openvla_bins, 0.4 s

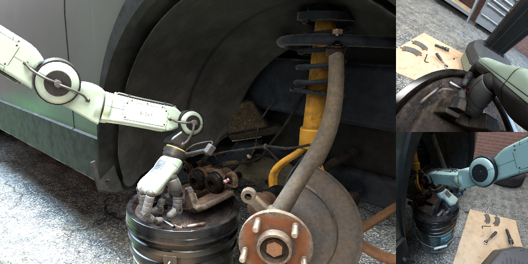R -84 229 1013, 12 97 19, -78 21 -59, 3, tips 23 40 129, 24 72 130, 8 52 90, -13 49 80. Camera 833, 1 -97 -25

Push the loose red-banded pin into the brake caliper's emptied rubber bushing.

128 128 128 128 128 128 0 130 142 122 131 116 122 128 128 123 128 128 124
